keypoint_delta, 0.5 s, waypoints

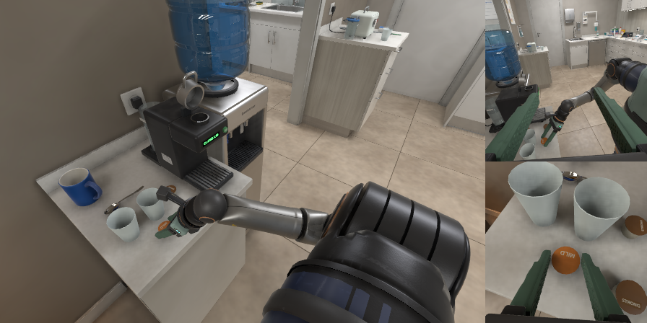R -209 546 346, -62 74 25, 38 0 92, 44. L -311 78 52, 74 16 65, 66 -1 -75, 80. Camera 1371, 0 66 75, 100 0 0

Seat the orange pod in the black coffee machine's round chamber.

R500500500502500506498500495 L500500500
